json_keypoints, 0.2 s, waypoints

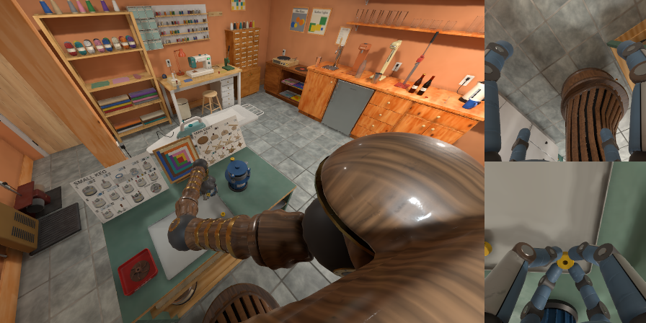R 714 -214 859, 0 0 -100, 78 -63 0, 21, tips 0 -20 179, 20 0 179, 0 21 179, -21 0 178. L 50 564 866, 0 0 -100, 97 23 0, 195, tips 0 110 179, 110 0 179, 0 -110 179, -110 0 179. Base. Head -36 46. Camera 99 -45 1792, 56 -41 -72, -59 -81 0
{"right": {"points": [714.4, -213.7, 978.8, 698.6, -201.1, 858.8, 730.2, -226.7, 858.9], "thumb": [0.0, -19.7, 178.9], "index": [19.8, 0.5, 178.7], "middle": [0.0, 20.6, 178.5], "ring": [-20.5, 0.3, 178.5]}, "left": {"points": [49.5, 563.3, 986.4, 154.7, 587.9, 866.7, -55.2, 539.3, 866.1], "thumb": [0.0, 109.7, 178.8], "index": [109.8, 0.0, 178.8], "middle": [0.0, -109.7, 178.9], "ring": [-109.8, 0.0, 178.8]}, "base": [0.0, 0.0, 0.000], "head": [-0.629, 0.800]}

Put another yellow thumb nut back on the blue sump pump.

{"right": {"points": [702.1, -253.5, 1078.1, 688.7, -251.3, 958.2, 714.8, -256.0, 958.1], "thumb": [0.0, -10.2, 173.4], "index": [4.7, -0.5, 169.7], "middle": [0.9, 6.6, 170.5], "ring": [-7.1, 0.3, 170.9]}, "left": {"points": [49.9, 563.9, 986.1, 154.5, 587.4, 865.7, -55.6, 540.0, 866.5]}, "base": [0.1, 0.1, 0.000]}
